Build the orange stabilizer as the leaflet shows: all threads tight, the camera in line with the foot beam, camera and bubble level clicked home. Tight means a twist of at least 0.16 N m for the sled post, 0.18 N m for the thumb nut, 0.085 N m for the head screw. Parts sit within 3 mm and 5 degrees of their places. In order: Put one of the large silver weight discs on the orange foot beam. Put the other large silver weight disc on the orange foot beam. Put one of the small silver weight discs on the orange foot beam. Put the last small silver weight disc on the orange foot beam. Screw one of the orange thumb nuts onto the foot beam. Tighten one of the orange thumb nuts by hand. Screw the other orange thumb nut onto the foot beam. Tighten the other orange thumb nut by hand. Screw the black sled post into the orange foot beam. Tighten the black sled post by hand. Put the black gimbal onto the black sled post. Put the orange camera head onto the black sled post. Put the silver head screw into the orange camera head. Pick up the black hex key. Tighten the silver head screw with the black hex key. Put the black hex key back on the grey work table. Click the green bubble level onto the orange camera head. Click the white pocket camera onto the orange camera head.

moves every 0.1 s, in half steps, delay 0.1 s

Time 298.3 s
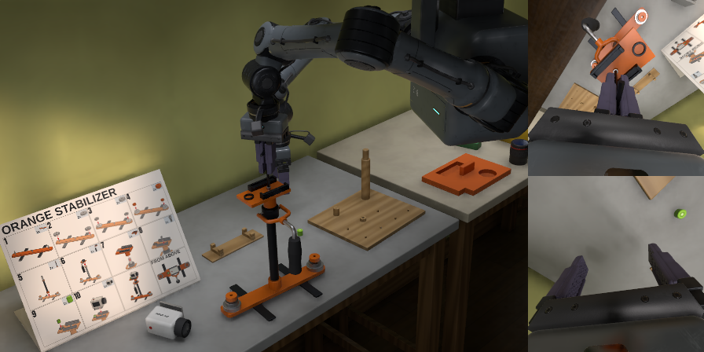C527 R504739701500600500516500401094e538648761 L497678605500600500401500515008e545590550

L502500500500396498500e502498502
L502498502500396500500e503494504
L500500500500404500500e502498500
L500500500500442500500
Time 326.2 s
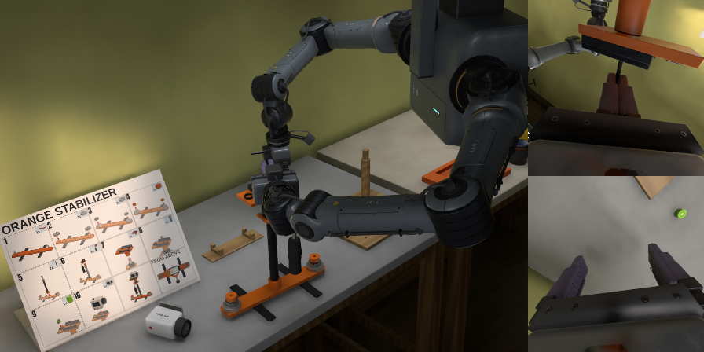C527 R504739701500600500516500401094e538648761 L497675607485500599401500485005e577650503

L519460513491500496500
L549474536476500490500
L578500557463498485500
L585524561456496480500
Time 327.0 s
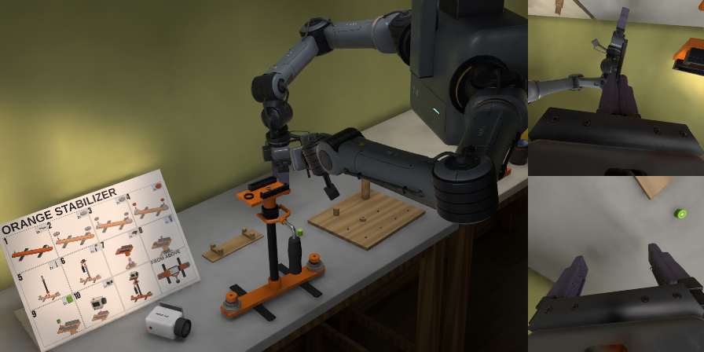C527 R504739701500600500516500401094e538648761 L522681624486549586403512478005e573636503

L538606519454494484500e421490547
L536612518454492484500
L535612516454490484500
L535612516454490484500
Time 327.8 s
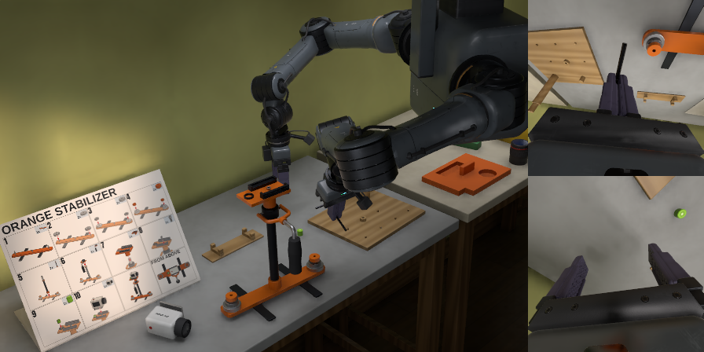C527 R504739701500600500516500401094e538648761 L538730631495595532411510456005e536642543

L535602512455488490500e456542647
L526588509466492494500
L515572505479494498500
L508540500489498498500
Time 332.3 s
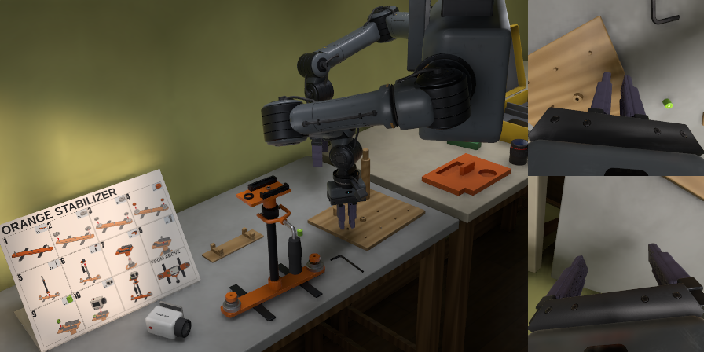C527 R536739741500600500476500403094e591649783 L547752662500600500401500485018e508651609

hold
hold
hold
hold
L459492510500500500512
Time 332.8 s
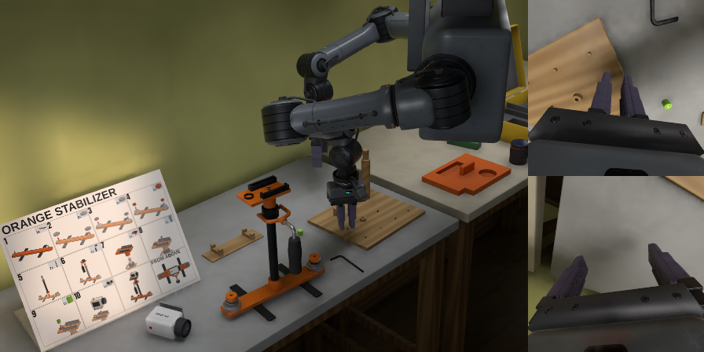C527 R536739741500600500476500403094e590649783 L547752662500600500401500484018e508651609

L418484519500498500500
L400480523
L404480522500498500500e492470491
L408480521e495472497
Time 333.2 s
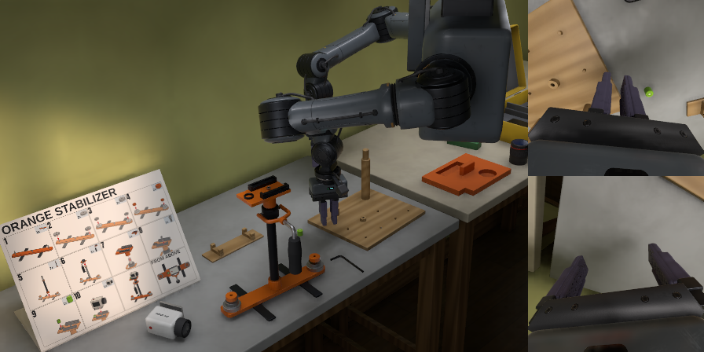C527 R535739741500600500476500403094e590649783 L530749666500600500401500483027e506646606

L412482520e498480500
L445490512500498502500e499486504
hold
L502500500
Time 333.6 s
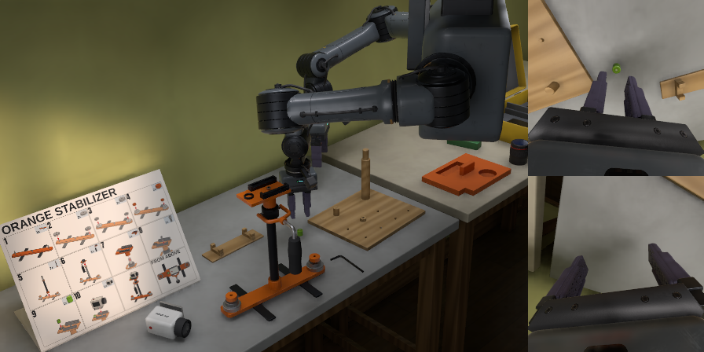C527 R535739741500600500476500403094e590649783 L515746670500600500402500482030e506642606

hold
hold
hold
L502530500
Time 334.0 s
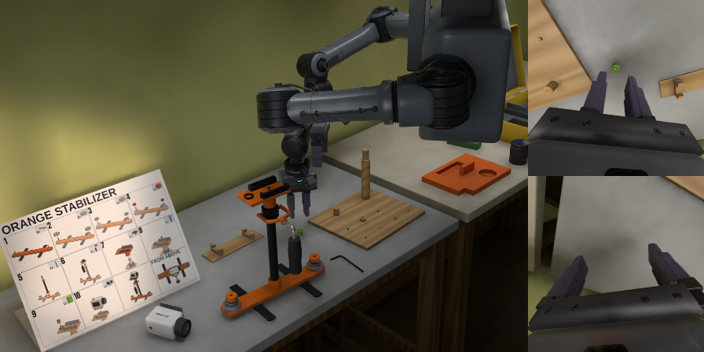C527 R536739741500600500476500403094e590649783 L515746670500600500402500482030e506642606

L500558500
L500556500
L500540502
L500528500
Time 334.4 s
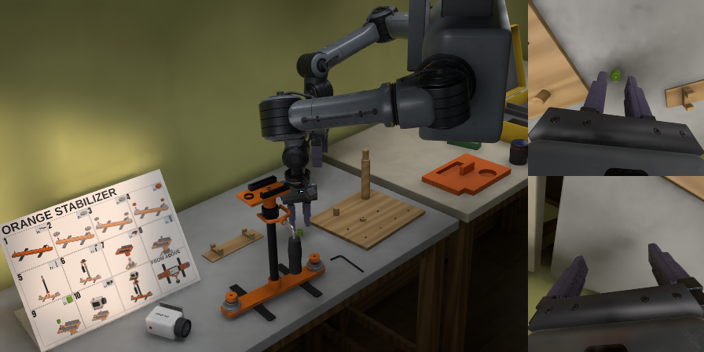C527 R536739741500600500476500403094e590649783 L516756670500600500402500482030e508650608

L500520500
hold
L500502500
L500500500500500500470
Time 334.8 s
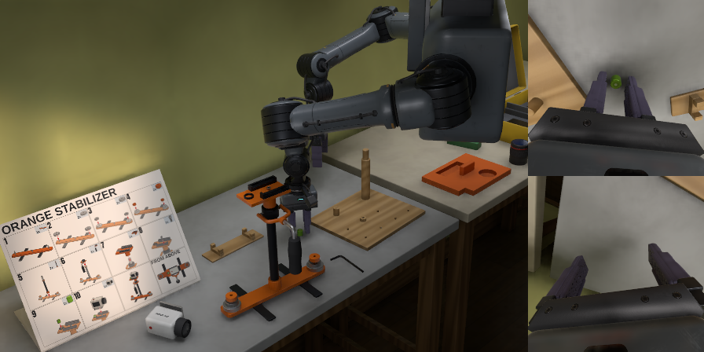C527 R536739741500600500476500403094e590649783 L516760670500600500402500482030e508651608

hold
hold
hold
hold
hold
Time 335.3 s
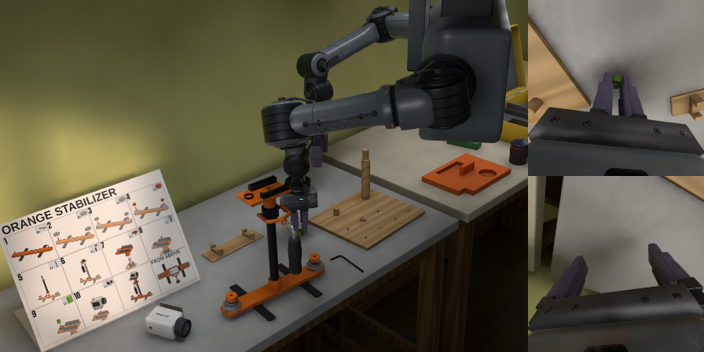C527 R536739741500600500476500403094e590649783 L516760670500600500402500482014e508651608

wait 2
L500470500
L499438496500504500500
L491416483500526500500e483434473
L486404466500548498500e481418463
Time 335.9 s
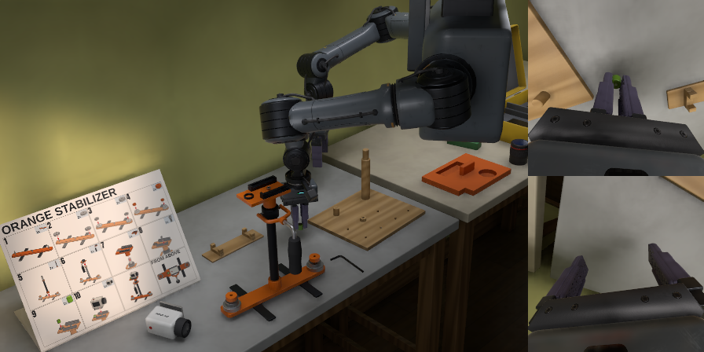C527 R536739741500600500476500403094e590649783 L515748668499600500400499491014e506643605

L481398455500562498500e484410448
L481396451500572500500e491406443
L480394449500576500500
L480394449498576498500
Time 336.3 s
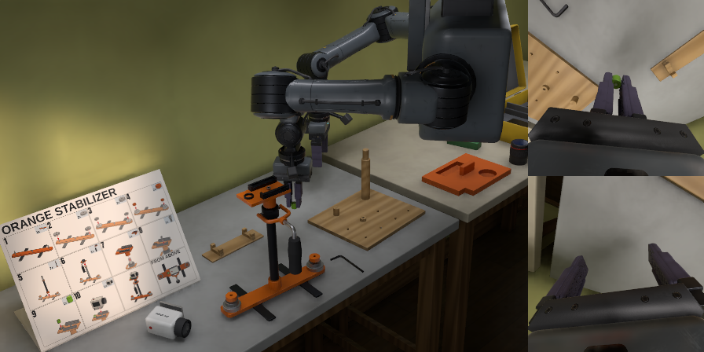C527 R536739741500600500476500403094e590648783 L511727659499600501407499536014e504623592

L480394449498574498500
L480396449498574500500
L480394449500576500500e529418438
L480394447500576498500
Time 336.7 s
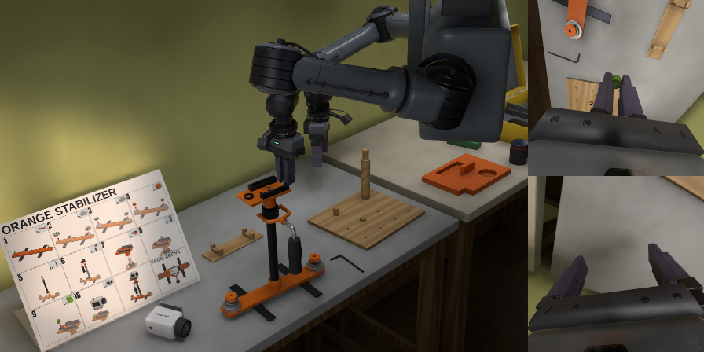C527 R536739741500600500476500403094e591649783 L507704648499600500442499581014e508604577

L477398443498576498500
L474402440498578500500e550422442
L470418424500582500500e557428434
L465438409500584500500e551458425
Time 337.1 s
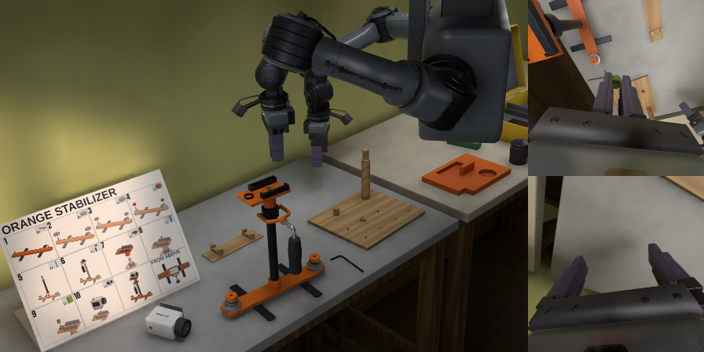C527 R536739741500600500476500403094e590648783 L500679632500600500507500600014e518588563

L463464399500584500500e545482424
L460484394498580500500
L457494390498576500500
L458502396498570500500
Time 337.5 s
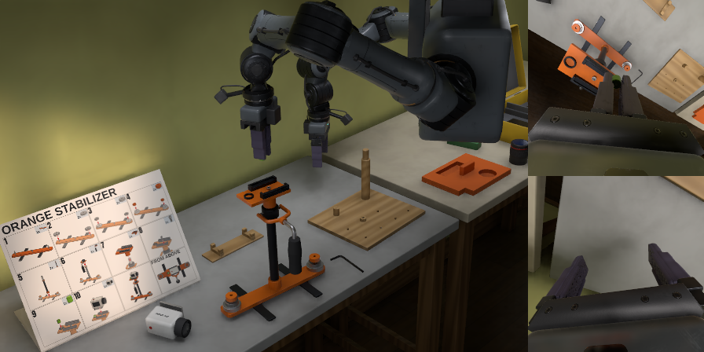C527 R536739741500600500476500403094e591649783 L492674612500600500558500582014e527587546

L470522426500552500500
L484538458500530500500
L493528483498514500500
hold
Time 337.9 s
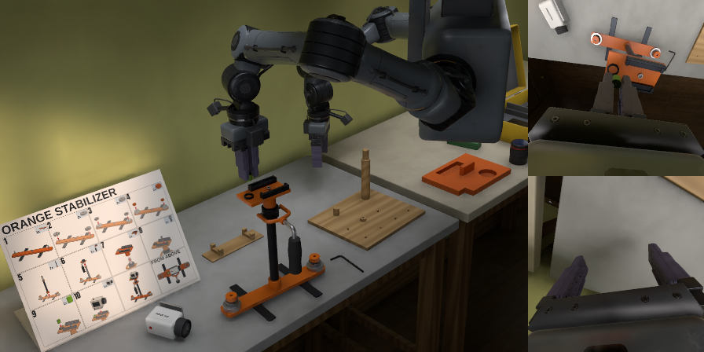C527 R536739741500600500476500403094e590649783 L486680597500600500582500558014e529591539

L500500500
hold
L500504500
L500522500
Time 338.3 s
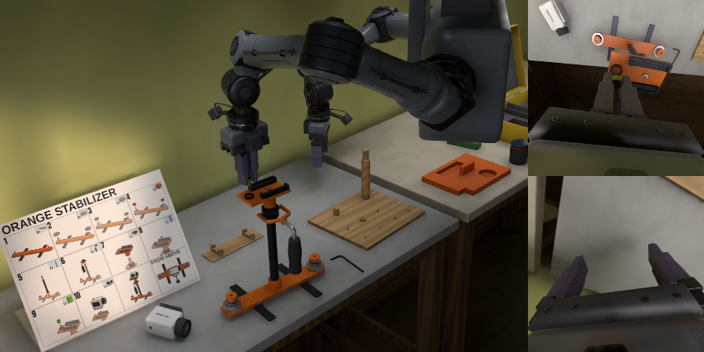C527 R536739741500600500476500403094e590649783 L486680597500600500582500557014e529591540

L500540500
L498530502
hold
hold
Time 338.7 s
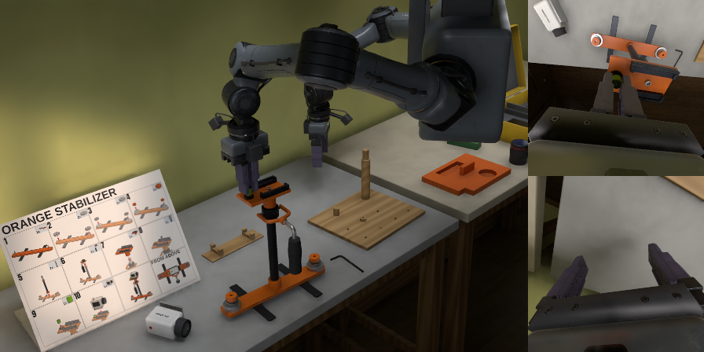C527 R536739741500600500476500403094e590649783 L486686597500600500582500557014e527594540

hold
L502504500
L500506500
L500506498
L500506500
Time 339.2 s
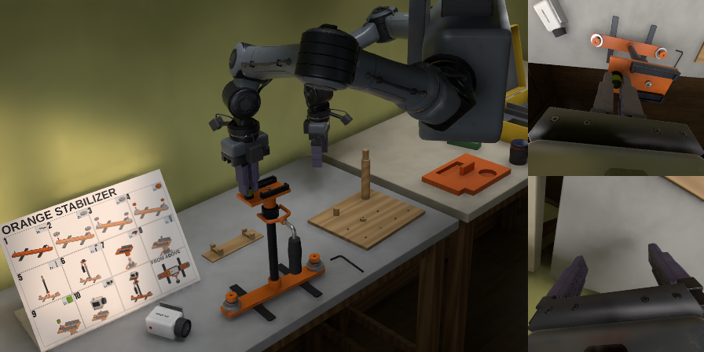C527 R536739741500600500476500403094e590649783 L486687597500600500582500557014e526594540

hold
L500502500
hold
hold
L500502500
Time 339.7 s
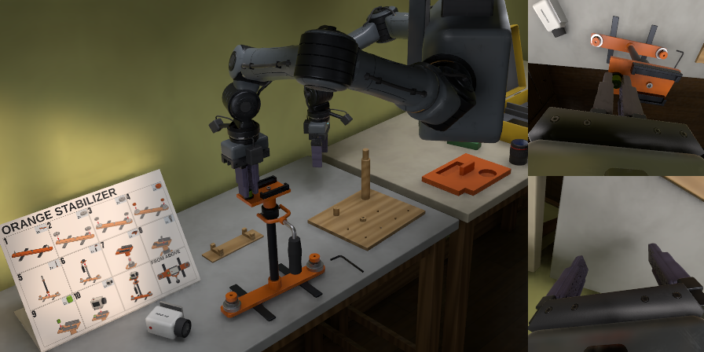C527 R536739741500600500476500403094e590649783 L486687597500600500582500557014e526594540

L500506500
L500508500
L500512500
L502516500
L502518500
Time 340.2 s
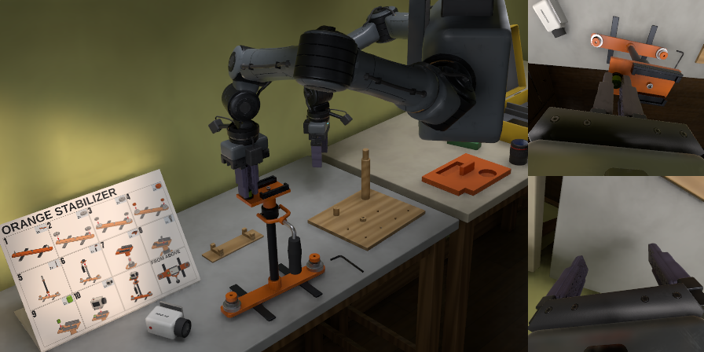C527 R535739740500600500476500403094e590649783 L486688597500600500582500557014e526595540

hold
hold
L502510500
L502506500
L502500500
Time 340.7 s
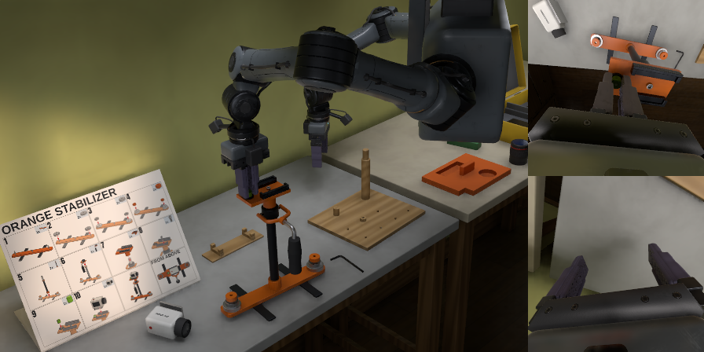C527 R536739740500600500476500403094e590649783 L486688597500600500582500557014e526595540

L500496500
L500494500
hold
hold
hold
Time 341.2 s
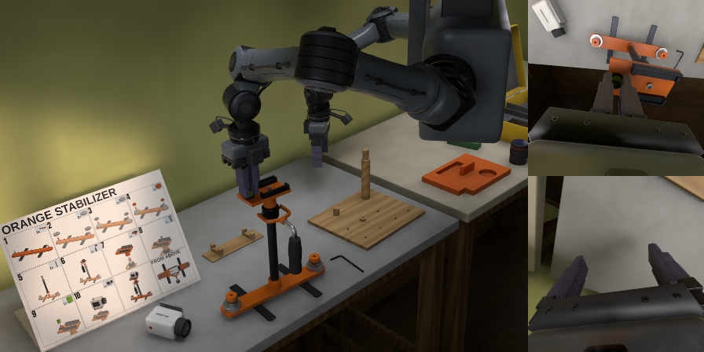C527 R536739741500600500476500403094e590649783 L486688597500600500582500557014e526595539

L498496498500500500512
hold
hold
L500494500
hold
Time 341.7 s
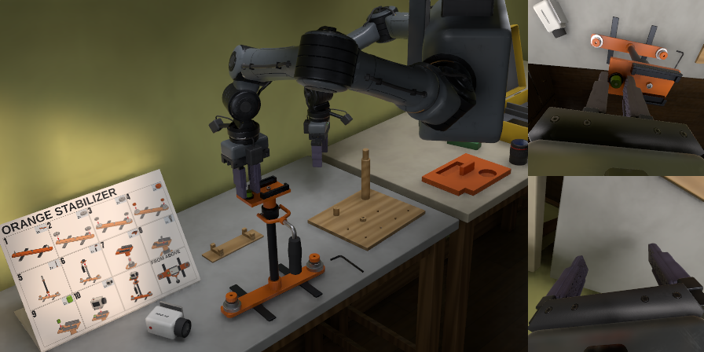C527 R536739741500600500476500403094e590649783 L486687597500600500582500557026e526594539

hold
hold
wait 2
L498464498500496500500
L492434491502486500525
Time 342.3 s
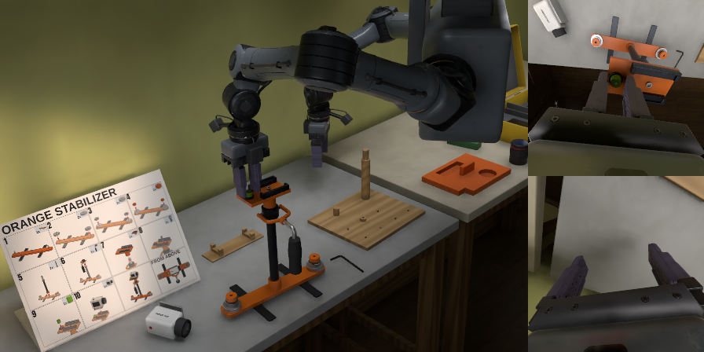C527 R536739741500600500476500403094e590649783 L486684597500600500581500558026e527593539

L470450471506456501500
L450482452510426500500
L443500444511410496500e507524474
L443508444511406494500e502524479
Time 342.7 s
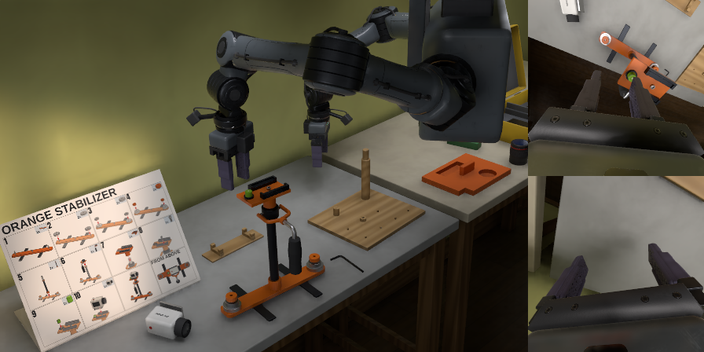C527 R536739740500600500476500403094e590649783 L477677588500600507543494590051e530596534

L448520449511406494500e498532480
L453536456513406492500e496538480
L460550463512406490500e495542483
L466558468512406490500e495546483
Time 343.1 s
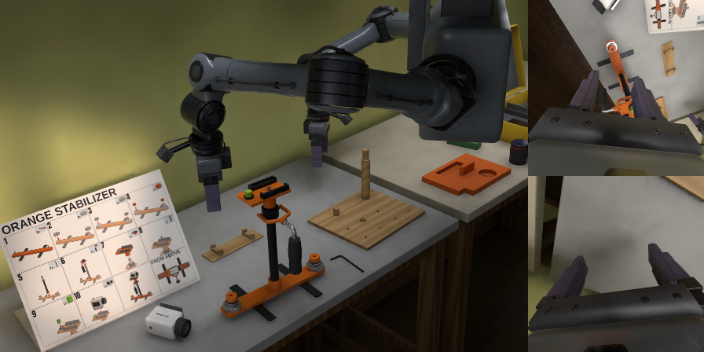C527 R536739741500600500476500403094e590649783 L466685578499599516471485594051e529604529

L469568473514408487500e497548482
L473576477514408485500e496562480
L476580478515408483500
L476580478515408481500
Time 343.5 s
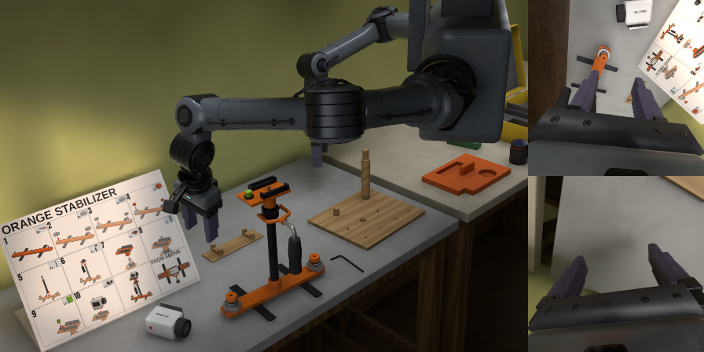C527 R536739741500600500476500403094e590649783 L459701573496597525415484549051e528617526

L476580478516408477500
L476580480516410477500
L478582480516410475500
L478580480517410472500
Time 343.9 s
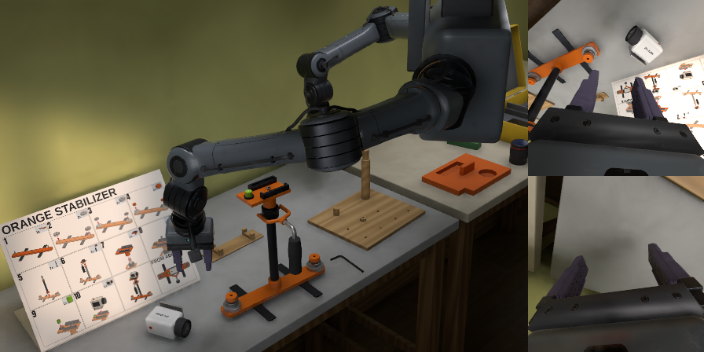C527 R536739741500600500476500403094e590649783 L453722567494594534404504472051e526628526

L476580478519410470500e486546513
L474580478518412468500
L474580480518414466500
L478574482518420466500
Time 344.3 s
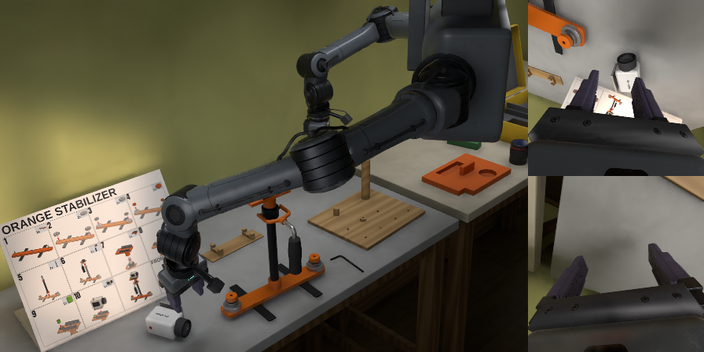C527 R536739741500600500476500403094e590648783 L448738563493591541440529425051e522640531

L488546490510450480500
hold
hold
hold
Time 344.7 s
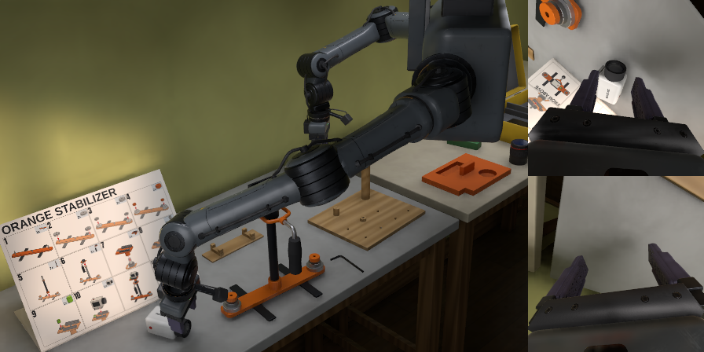C527 R536739741500600500476500403094e590648783 L447743562492590543461537416051e521645534

L497530515
L495556527
L498556531502500500500
L496542521
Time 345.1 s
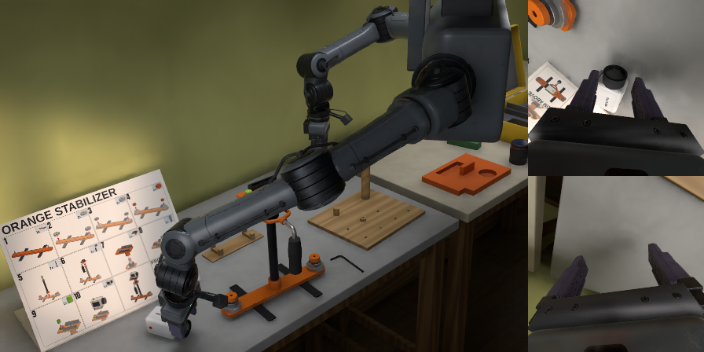C527 R536739741500600500476500403094e590648783 L446753566492589544461538416051e519651539

L496530513
L498520511
hold
L500502502
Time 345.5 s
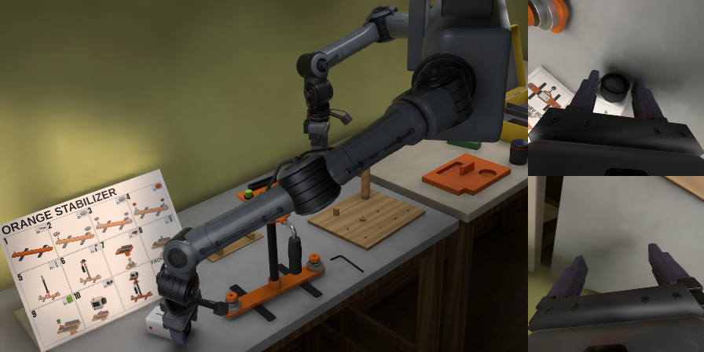C527 R536739741500600500476500403094e590648783 L446757569492589544461538416051e518654542

L500500498498500500460
L500500500500500500460
L500500500500500500460
L500500500
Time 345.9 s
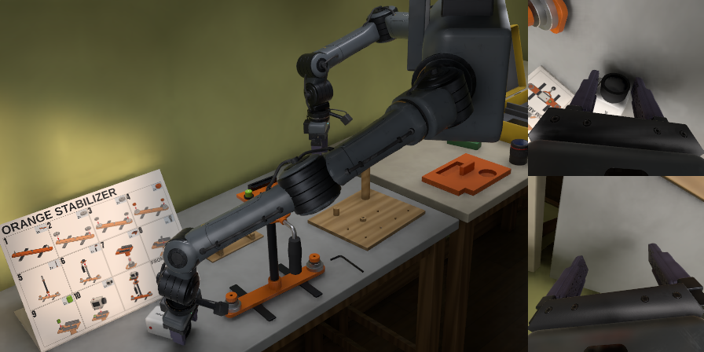C527 R536739741500600500476500403094e590648783 L446757568492590544461538416051e518654542

hold
L500500500500500500460
L500500500500500500490
L500500500500500500490
L500500500500500500490
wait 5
L500474500500500502500
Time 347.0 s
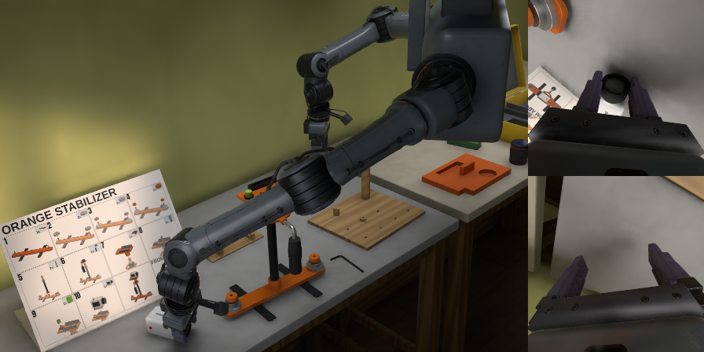C527 R536739741500600500476500403094e590648783 L446757569492590544460538416041e518654542

L498452500501504504500
L494456501501512514500
L495476505500520524500
L496488509502526532500e527486460
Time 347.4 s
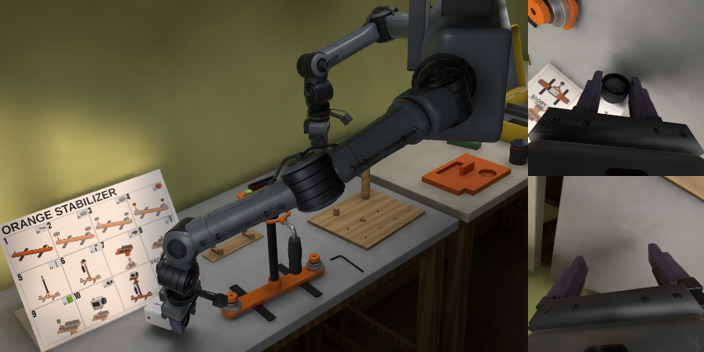C527 R535739740500600500476500403094e590648783 L445750569488589544453534419041e521649534

L494492509503530538500
L492492510503538546500
L492492514502544555500
L494494513499544559500
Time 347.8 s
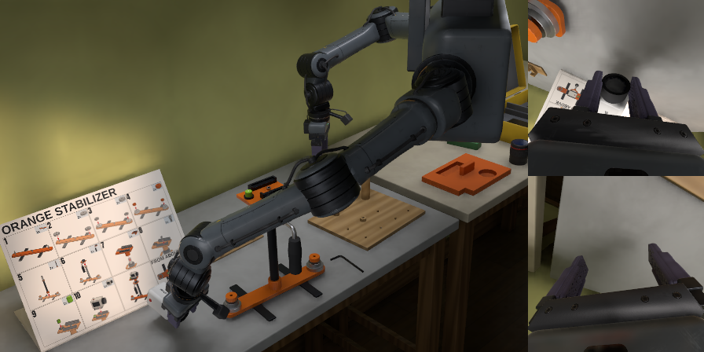C527 R536739741500600500476500403094e590649783 L444748571474582551425515436041e527649527

L492494514495542562500
L492494514492540565500
L492494514488538565500
L494494511484534566500e515514491
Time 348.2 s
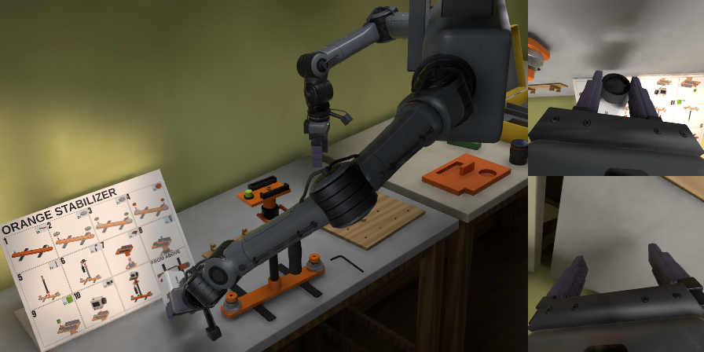C527 R536739741500600500476500403094e590649783 L443747575456568559411472464041e533652522

L494494511482530566500e508516499
L492494512478526567500
L492496512474522566500
L494498513472520566500
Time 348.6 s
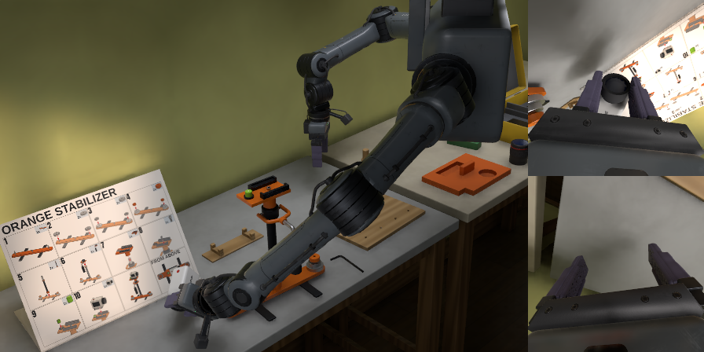C527 R536739741500600500476500403094e590648783 L441746578437548561437423495041e534656523

L496500511475518562500
L498510509482512546500
L497516505489508528500
L498510502495504515500
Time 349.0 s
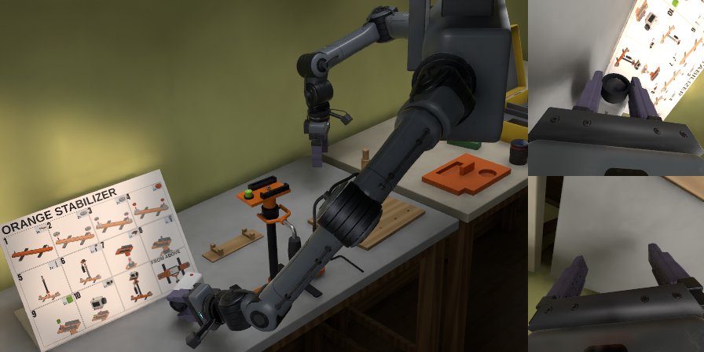C527 R536739741500600500476500403094e590648783 L440748579429534562467407512041e534665527

hold
hold
hold
hold
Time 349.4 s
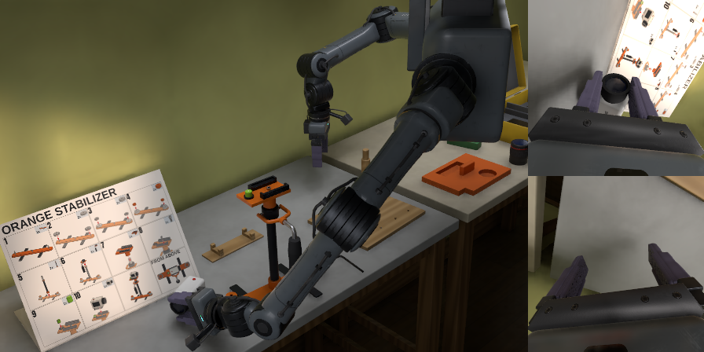C527 R536739741500600500476500403094e590648783 L440749580428532562471405514041e534666528

hold
L498510500502500500500
L498518500504498499500
L500516502
L500512500
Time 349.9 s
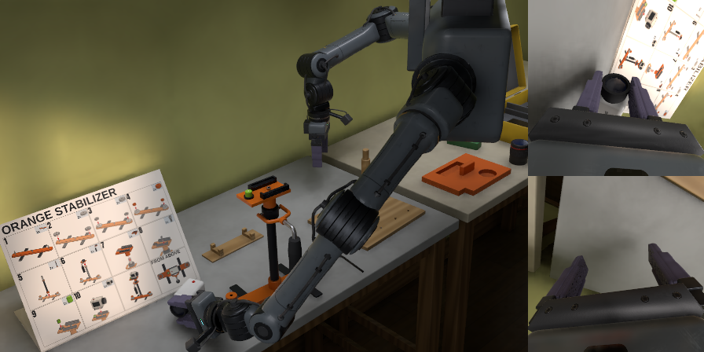C527 R536739741500600500476500403094e590648783 L440752580428531562470405513041e534669530

hold
hold
hold
L500502500498500500510
L500502500498500500509
